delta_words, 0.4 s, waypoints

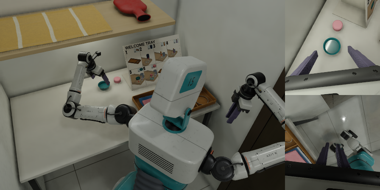R 466 887 780, -15 99 2, -12 0 -99, 25. L -242 996 1185, 21 91 35, 87 -1 -50, 110. Base. Camera 1085, 2 69 73, 100 -3 0

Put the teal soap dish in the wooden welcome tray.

R right 0 L right 13 down 60 away 29 tipaway 0 B500500500
